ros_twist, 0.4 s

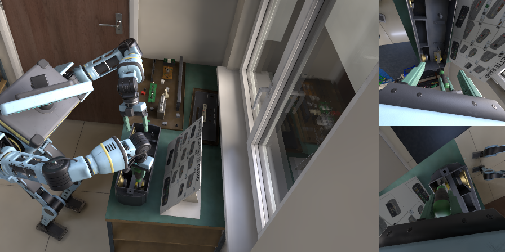R 593 -33 214, 0 -1 -100, -100 -3 0, 29. L 499 135 289, 37 -30 -88, 93 11 36, 80. Base. Camera 943 -758 1461, -15 65 -75, 92 36 13

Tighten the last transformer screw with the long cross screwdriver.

right_twist: {linear: {x: 0.000, y: -0.002, z: 0.024}, angular: {x: -0.01, y: -0.01, z: 1.03}}
right_gripper: {position: 0.000}
left_twist: {linear: {x: 0.000, y: 0.000, z: 0.000}, angular: {x: 0.00, y: 0.00, z: 0.00}}
left_gripper: {position: 0.080}
cmd_vel: {linear: {x: 0.000, y: 0.000}, angular: {z: 0.000}}
